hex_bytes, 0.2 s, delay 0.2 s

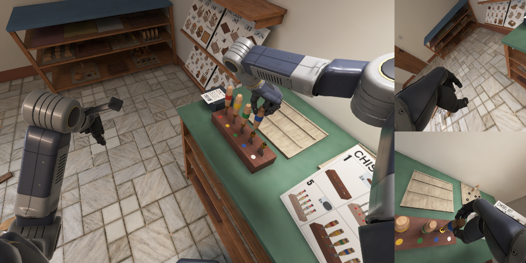R 221 449 474, 0 100 -1, 100 0 3, 19, tips 16 29 124, 25 63 125, 7 63 125, -10 43 56, -22 42 51. L -290 445 361, 0 100 0, 38 0 -92, 17, tips 15 -25 125, 15 -69 126, 6 -43 74, -10 -41 66, -21 -39 59. Base. Camera 688, 0 76 65, 100 0 0

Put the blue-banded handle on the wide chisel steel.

8027FC835800800800F4F800800800800800800800800800800800800800800800800800800800800800D38800800800800800800800800800800800800800800800800800800
